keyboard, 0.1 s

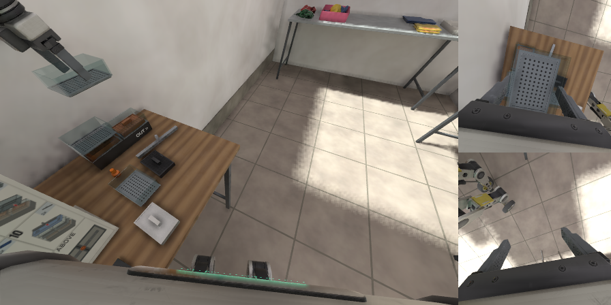R 408 230 109, 0 100 0, 58 0 81, 103. L -418 187 425, 12 97 23, 89 0 -45, 89. Base. Head 5 52. Camera 513, 0 79 62, 100 0 0

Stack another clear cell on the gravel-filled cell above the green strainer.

L> a1 f5 x10
